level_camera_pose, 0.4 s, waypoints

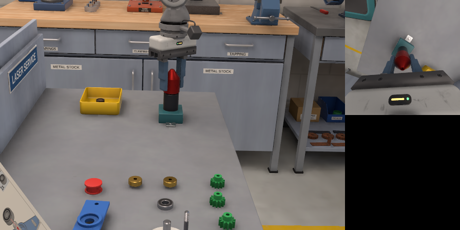R 12 360 1126, 0 100 0, -79 0 -61, 39. Camera 453, 1 37 93, 100 -4 0
R503590531500600500421500439039

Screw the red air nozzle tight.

R503590531500600500404500528030
